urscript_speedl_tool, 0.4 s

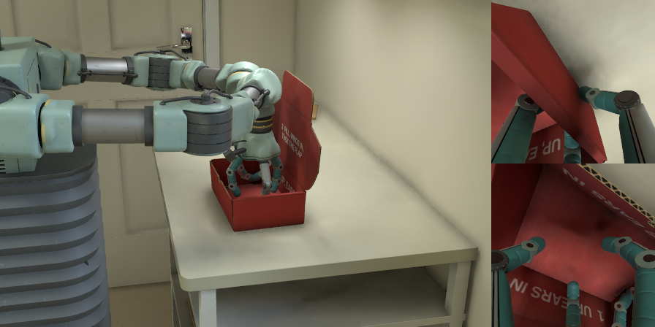R 28 599 1344, 0 100 0, -26 0 97, 79, tips 0 -47 147, 41 24 147, -41 24 147. L 17 615 1481, 9 100 2, -25 0 97, 4, tips 0 15 144, 6 -5 142, -5 -5 143. Base. Camera 641, 0 37 93, 100 0 0

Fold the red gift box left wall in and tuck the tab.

speedl(in_tool([0.034, 0.006, -0.140, -0.01, 0.02, -0.28]), a=5) # right
rq_move(43) # right
set_thumb([0.000, -0.050, 0.000]) # right
set_index([0.041, 0.023, -0.001]) # right
set_middle([-0.043, 0.024, 0.000]) # right
speedl(in_tool([0.000, 0.000, 0.000, 0.00, 0.00, 0.00]), a=5) # left
rq_move(255) # left
set_thumb([0.000, 0.003, 0.003]) # left
set_index([0.000, 0.001, 0.003]) # left
set_middle([-0.003, -0.002, 0.000]) # left
set_base([0.000, 0.000, 0.000])
